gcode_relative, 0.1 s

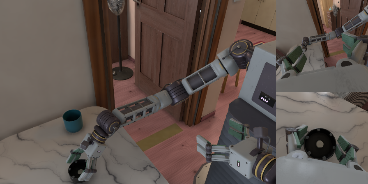R 864 -255 51, 69 15 -71, 21 -98 0, 91. L 502 45 362, 1 -97 -23, -100 -2 3, 112. Camera 913 338 850, -38 -70 -60, -88 47 1

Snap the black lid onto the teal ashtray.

T1 G91 G1 X-3.3 Y-16.3 Z13.8 A0.0 B0.0 C-1.0 S81.5
